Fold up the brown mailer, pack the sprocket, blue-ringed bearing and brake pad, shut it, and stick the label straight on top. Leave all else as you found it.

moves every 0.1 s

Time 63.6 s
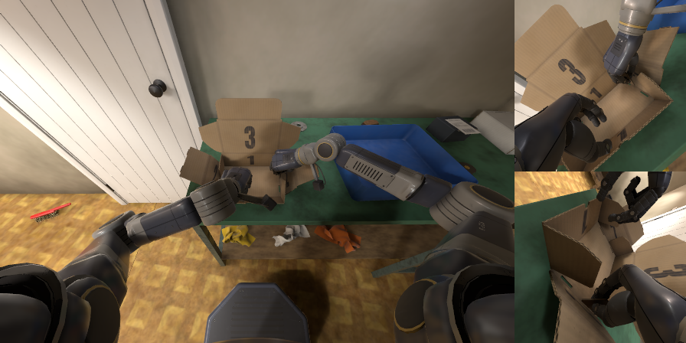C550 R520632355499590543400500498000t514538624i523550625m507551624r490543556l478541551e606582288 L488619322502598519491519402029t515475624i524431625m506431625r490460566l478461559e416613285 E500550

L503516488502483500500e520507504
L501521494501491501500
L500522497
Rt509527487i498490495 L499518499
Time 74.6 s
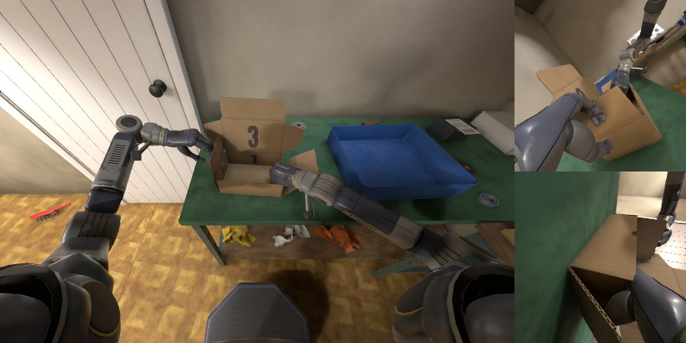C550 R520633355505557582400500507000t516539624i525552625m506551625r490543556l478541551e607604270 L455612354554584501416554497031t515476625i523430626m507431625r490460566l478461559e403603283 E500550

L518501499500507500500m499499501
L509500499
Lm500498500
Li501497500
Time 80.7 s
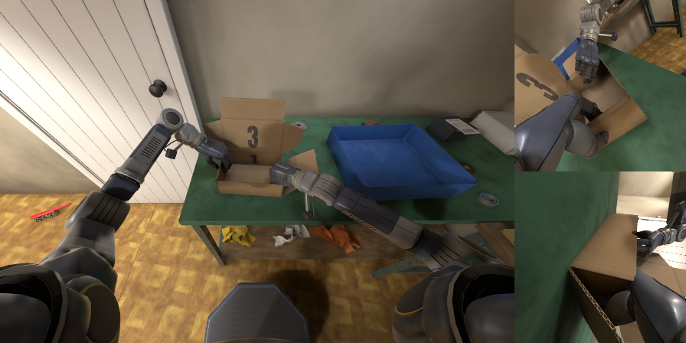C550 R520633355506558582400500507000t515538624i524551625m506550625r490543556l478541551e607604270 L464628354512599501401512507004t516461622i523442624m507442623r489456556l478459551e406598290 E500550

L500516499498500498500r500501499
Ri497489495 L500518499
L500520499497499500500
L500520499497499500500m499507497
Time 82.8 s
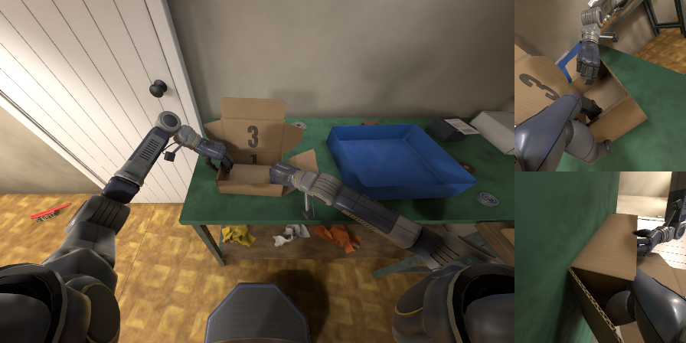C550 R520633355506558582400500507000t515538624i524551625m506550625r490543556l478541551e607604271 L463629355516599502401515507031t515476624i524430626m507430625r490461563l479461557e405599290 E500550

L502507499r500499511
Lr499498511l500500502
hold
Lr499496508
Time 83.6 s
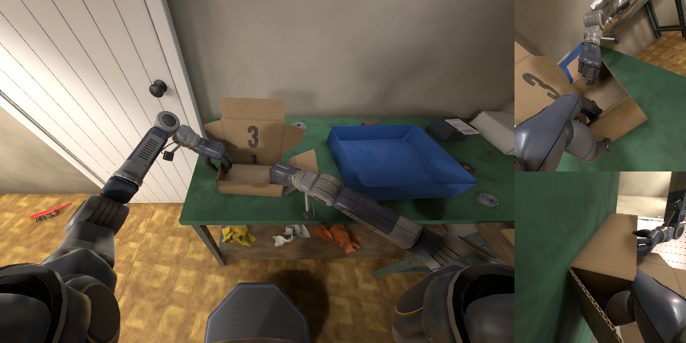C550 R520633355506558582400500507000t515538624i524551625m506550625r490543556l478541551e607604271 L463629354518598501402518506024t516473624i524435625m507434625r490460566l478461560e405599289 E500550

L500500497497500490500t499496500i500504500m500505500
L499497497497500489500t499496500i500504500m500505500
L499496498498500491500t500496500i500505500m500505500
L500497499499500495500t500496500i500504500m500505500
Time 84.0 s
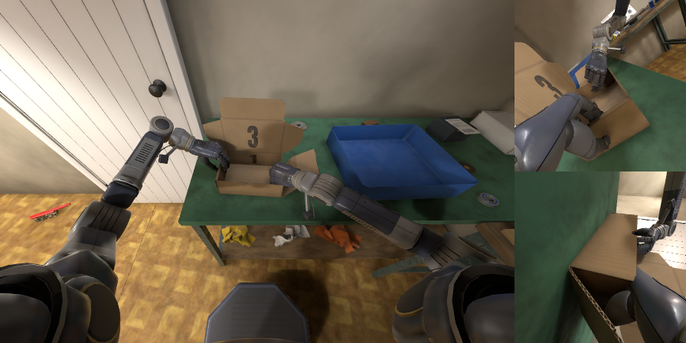C550 R519633354506558582400500507000t515538624i524551625m506550625r490543556l478541551e607604270 L463627353533595498406533505013t515468624i524440625m507440625r490460566l478461560e406603286 E500550

L500498498500500498500t500496500i500505500m500505500
Lt500496500i500505500m499500500
L500500499t500499500i500501500m500501500
L500502500500500501500t501489496i498505497m499506497r500500498l501500499
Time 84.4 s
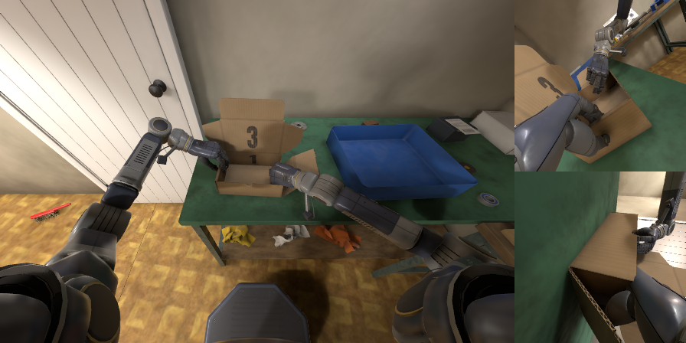C550 R519633354505558582400500507000t515538624i524551625m506550625r490543556l478541551e607604270 L463627353534594498406534505009t515466625i524442626m506442626r490460566l478461560e406603286 E500550

L501504500500500502500t502479491i497510495m499512494r500500497l501500497
L501506499500500504500t503474488i497514494m499514492r500500497
L501509499500500506500t503476490r500500497l501500497
L501510499500500507500m500513494r500500497
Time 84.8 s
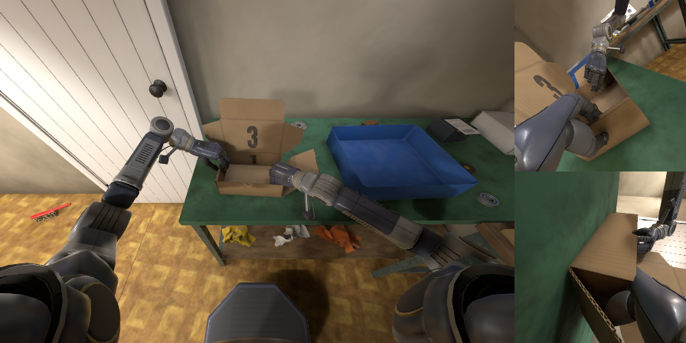C550 R519633355505558582400500507000t515538624i524551625m506550625r490543556l478541551e607604270 L463628353530595499405530505004t515462623i523443625m506443625r490460563l479461557e406603287 E500550

L502511499500500509500r500500497l501499498
L502511499500500510500t502478491r500500497l500500498
L502511499500500510500t503478490i498513495l500500498e498493504
L502512499500500510500r500499497l500500498
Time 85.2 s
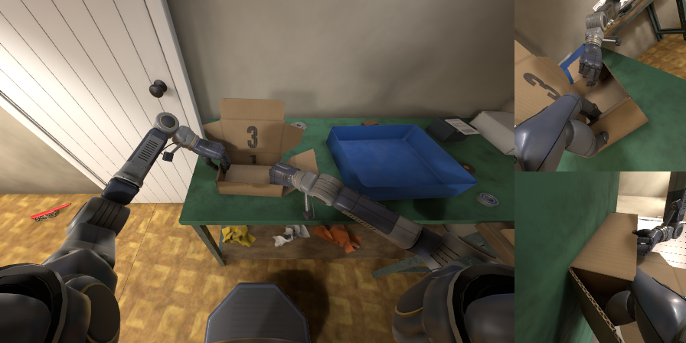C550 R519633355506558582400500507000t515538624i524551625m506550625r490543556l478541551e607604271 L463629354518598500402518505003t516461623i524443625m508443625r490460559l479461554e405600289 E500550

L502512499500500510500
L501512499500500508500
L501512499500500506500m497513494r499499499l500499499
L501512499499500504500
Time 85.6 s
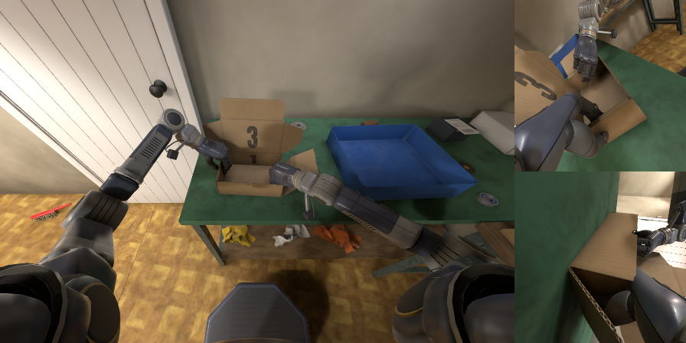C550 R519633355506558582400500507000t515538624i524550625m506550625r490543556l478541551e607604271 L464629354507600501400507505003t516461622i524443625m508443625r490459557l479460552e405597291 E500550

hold
Lr500499499l500499499
L500511499
L500510499
Ri496488495 L500507499499500499500
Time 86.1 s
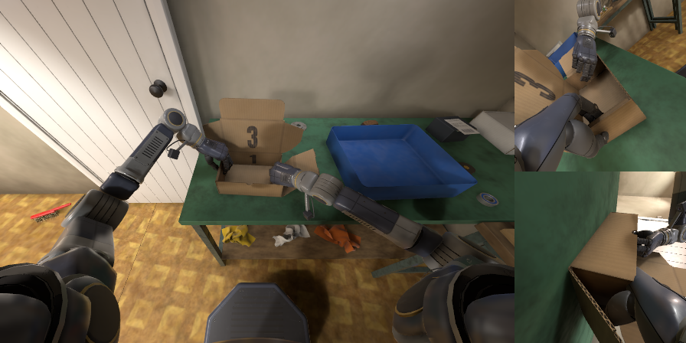C550 R519633355506558582400500507000t515538624i524551625m506550625r490543556l478541551e607604271 L464629354506600500400506505003t515462622i524443625m506443625r490458556l478459551e405597291 E500550

L499504499499500497500
L499501499499500497500
L500500499500500498500
hold
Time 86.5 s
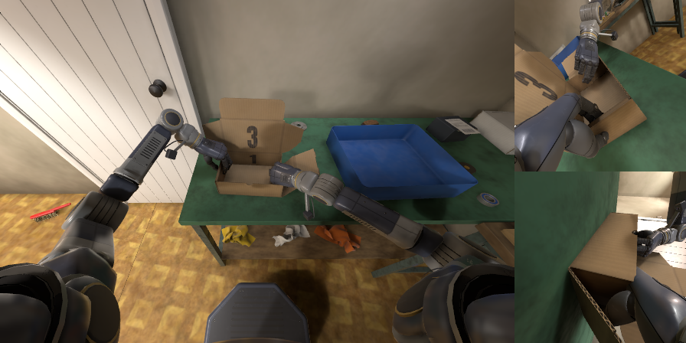C550 R519633354505558581400500507000t514538624i522551625m506550625r490543556l478541551e607604270 L463629353510599500401510505004t515462622i524443625m506443625r490458556l478459551e405598290 E500550

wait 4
L500501499
L500503499500500499500
L500507499500500498500
L500512499499500498500
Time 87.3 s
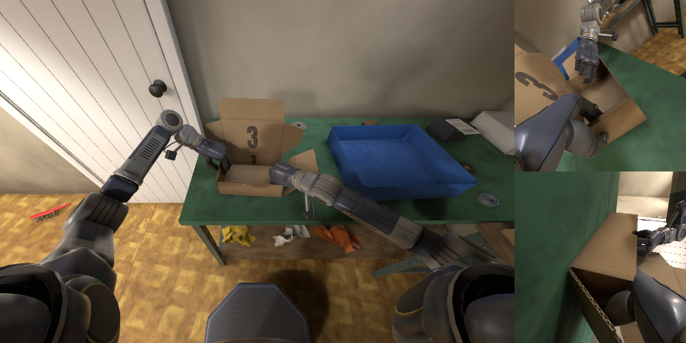C550 R519633354505558581400500507000t514538624i522551625m506550625r490543556l478541551e607604270 L464629353512599500401512505003t515462622i524443625m506443625r490458556l478459551e405598289 E500550

L500515499499500499500
L500517499499500499500
L500518499
hold
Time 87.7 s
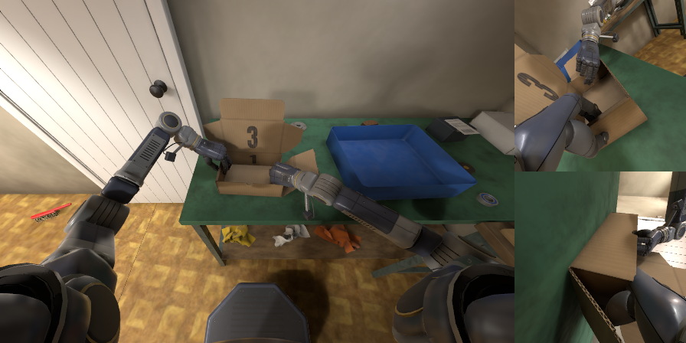C550 R519633355506558581400500507000t514538624i522551625m506550625r490543556l478541551e607604271 L464629354515599501401515506003t516462623i524444625m506444625r490457556l478459551e405599290 E500550

hold
hold
hold
Lt501488496i498506498m500506497
Lt499500500i500501500m500501500
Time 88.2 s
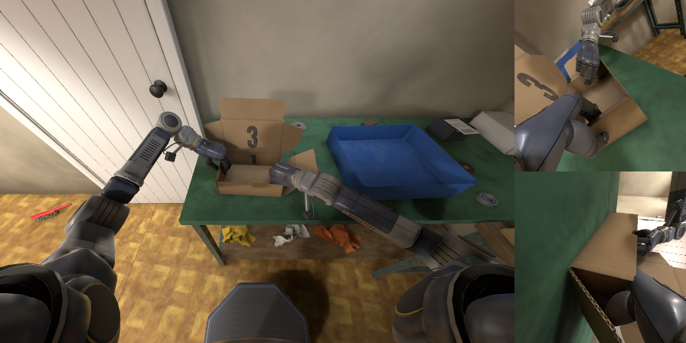C550 R519633355506558581400500507000t514538624i522551625m506550625r490543556l478541551e607604272 L464629354515599501401515506004t516463623i524444625m506444625r490457555l478458551e405599290 E500550

Lt500501500i500498500m500499500
Lt500502500i500497500m500497500r500500501
Lt500502499i500495500m500495500
Rt500524490i499488494m499485490 Lt500507500i500491500m500490500l500501502
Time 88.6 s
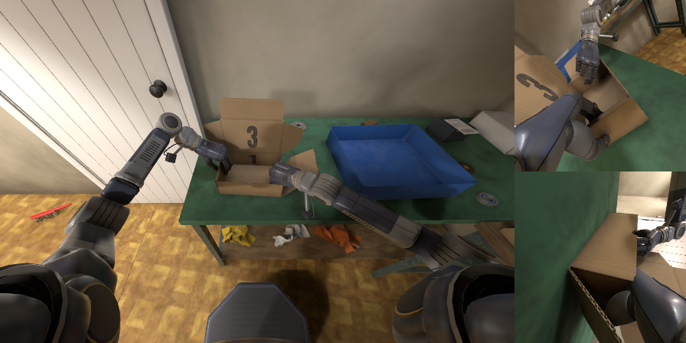C550 R519633355506558581400500507000t514538624i522551625m506550625r490543556l478541551e607604271 L464630354515599503401515506013t515467623i524439625m506440625r490457554l478459551e405600289 E500550

Lt500511500i500490500m500490500r500502507l500501503
Lt500509501r500504510l501503504
Rt500525489i496491496m499486491 Lt500504501r500502514l501501505
Lm500498501
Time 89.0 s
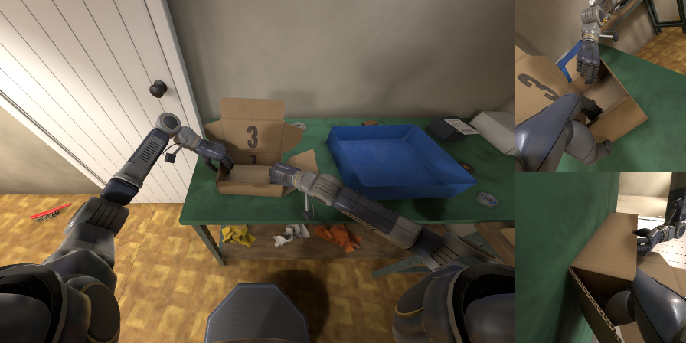C550 R520633355506557582400500507000t514538624i523550625m506550624r490543556l478541551e607604271 L464629355516599503401515506031t515477624i524431625m506431625r490461559l478461556e405600289 E500550

L499516499r500499512l501500503
L501514499r500499511
Ri498489495 L502511499r500499511l500500502
L503508499r499498511
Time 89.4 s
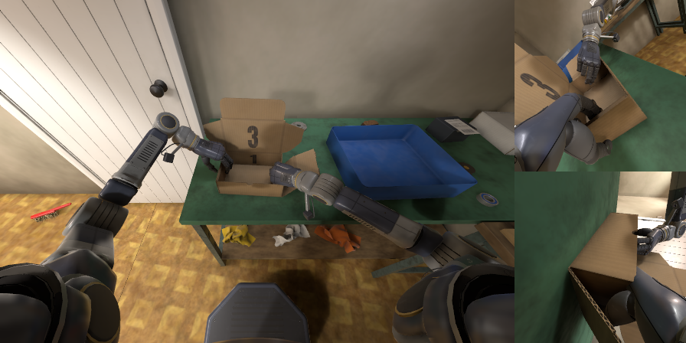C550 R520633355506558582400500507000t514538624i523550625m505550624r490543556l478541551e607604271 L463629354516599503401516505031t515477624i524431625m506430626r491462565l479461559e405600288 E500550

L503507499r499497510l500500501
L503508499r499496510
Lr499496509
hold
Lr500496507
L503508499497501500500t500496500i500504500m500506499r500498501
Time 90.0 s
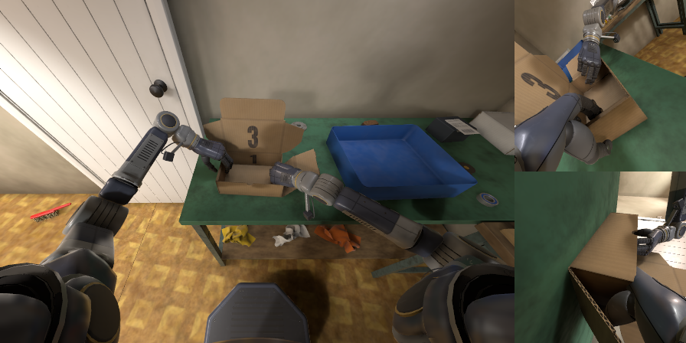C550 R520633355506558582400500507000t514538624i523550625m505550624r490543556l478541551e608604271 L463628354515599502401515505031t515477624i524431625m506430626r490461568l478461559e405600289 E500550

L503507498497501498500r500499499
L502504498497500494500t500496500m500505500r500500499
L499500497497500490500t500496500i500504500m500504500
L498497497498500489500m500504500
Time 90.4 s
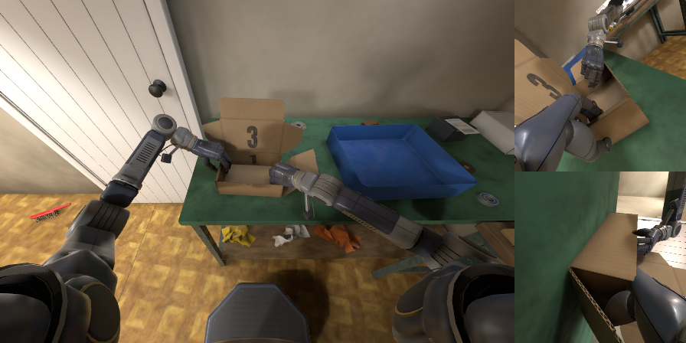C550 R519633354505558581400500507000t514538624i523550625m505550624r490543556l478541551e607604270 L463628353525597500403525504021t515472624i524435625m506436625r490460566l478461559e405602286 E500550

L498496498499500491500t500497500i500504500m500505500
L499497498499500494500t500496500i500504500m500504500
Li500504500m500505500
Lt499496500i500504500m501500500
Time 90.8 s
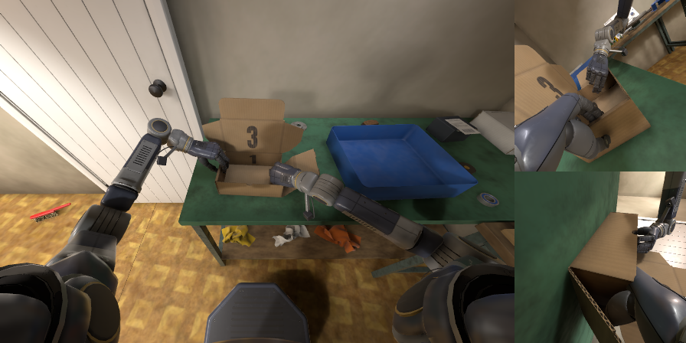C550 R519633354505558582400500507000t514538624i523550625m505550624r490543556l478541551e607604270 L463627352534594498406534504012t516467624i524440625m506441626r490460566l478461559e406604285 E500550

Lt499496500i500504500
L500501500t500496500i500501500m500499499
L500504500500500502500t500499500m499502500e498497501
L501507499500500504500t501490497i498506498m499507498r500500498l500500499
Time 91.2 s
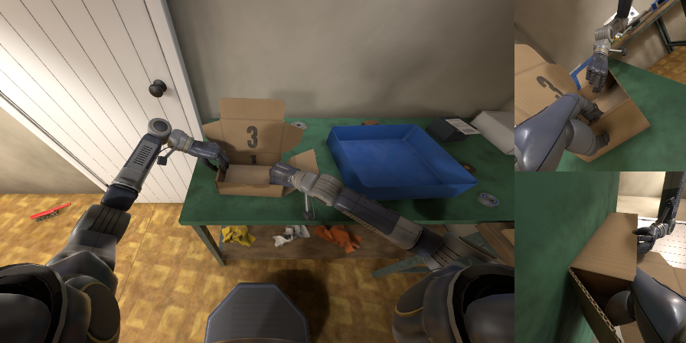C550 R519633354505558582400500507000t514538624i523550625m505550624r490543556l478541551e607604270 L463628352533594498406533504009t515465624i524441626m506440625r490460566l478461559e405603285 E500550

L501508499501500506500t502481492i497512495m499511495r500500497l501500497
L501508499501500507500t503474488i497515494m499513493r500500497
L501509499500500508500t503476489r500500497l501499497
L501510499499500509500t502476489m500513494r500500497
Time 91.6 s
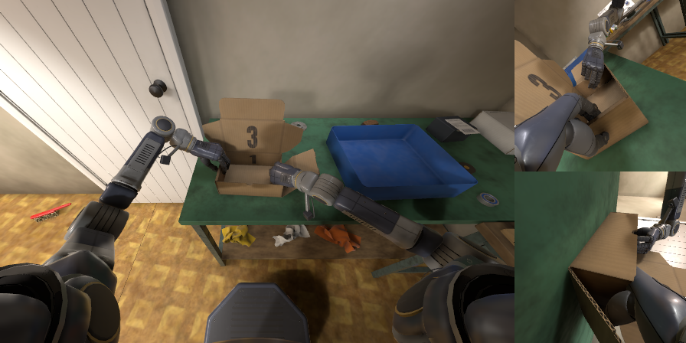C550 R519633355505558582400500507000t514538624i523550625m505550625r490543556l478541551e607604271 L463629353524597500403524505004t515462623i523443625m506443624r490459562l479461556e405602287 E500550

L501510499499500510500r500499497l500499498
L501510499500499510500t503476489i498513495r500499497l500500498
L501511499500499510500
L500511499499500508500r500499498l500499498
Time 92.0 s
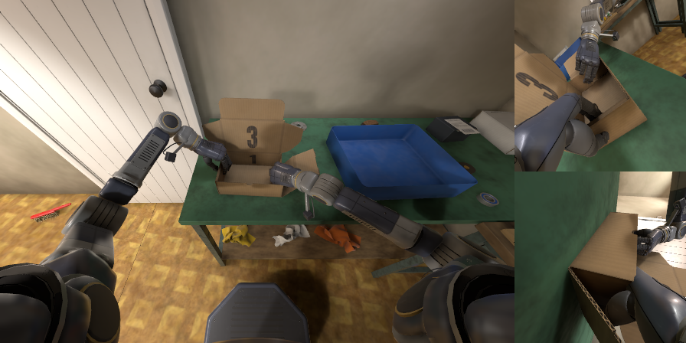C550 R519633355506558582400500507000t514538624i523550625m505550625r490543556l478541551e607604271 L463629353511599501401511504003t516462623i524443625m508443624r490458558l479460553e404599289 E500550

L500511499498500506500
L500511499499500504500
Lr499500499l500499499
hold
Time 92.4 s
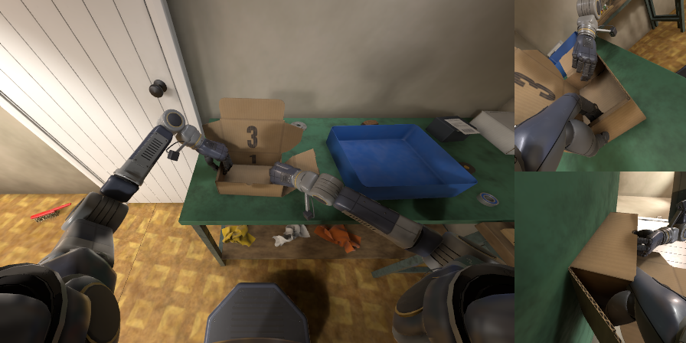C550 R519633355506558582400500507000t514538624i523550625m505550624r490543556l478541551e607604271 L464629353506600501400506504003t516462623i524444625m508443624r490457556l478458551e405598290 E500550

hold
L499509498498500500500
L498506498498500499500
L498503499499500498500
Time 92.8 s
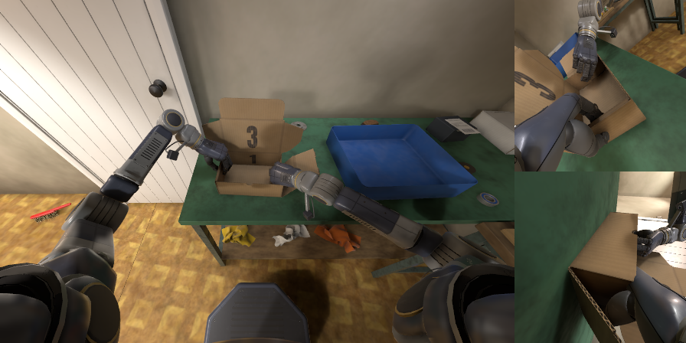C550 R519633355505558582400500507000t514538624i523550625m505550624r490543556l478541551e607604271 L463629353507600500400507504004t516462623i524444625m508443624r489457556l478458551e405598290 E500550

L499500499499500497500
L499499498499500497500
hold
hold
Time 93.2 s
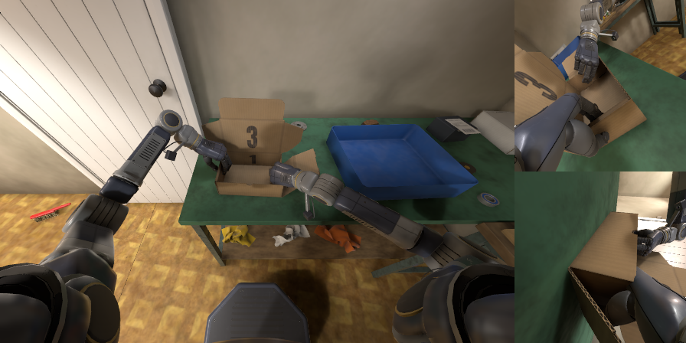C550 R519632354505558582400500507000t514538624i523550625m505550624r490543556l478541551e607604270 L463629352510599499401510504004t516462623i524443625m508443625r489457556l478458551e405599289 E500550

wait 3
L500501500
L500503500
L499506499500500499500
L499511499500500498500e500503497
L499514500499500498500
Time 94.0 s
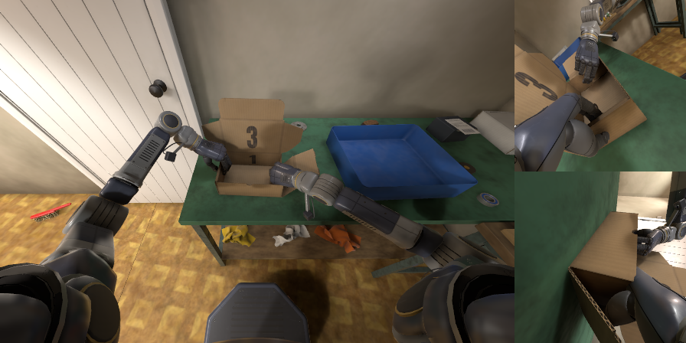C550 R519633355505558582400500507000t514538624i523550625m505550625r490543556l478541551e607604270 L463629353513599500401513505004t516462623i524444625m508444624r489457556l478458551e404599288 E500550

L499517500499500499500
hold
L499517500
hold
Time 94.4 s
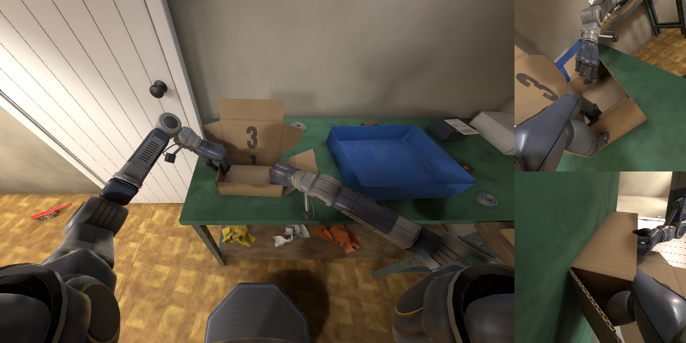C550 R519633355506558582400500507000t514538624i523550625m505550625r490543556l478541551e607604271 L463630354514599501401514505003t517462623i524444625m508444624r489457556l478458551e404600289 E500550

hold
Lt501487496i498506498m498506498
Lt499500500i500501500m500501500
Lt500501500i500499500m500499500
Lt500502500i500497500m501497500r500500501
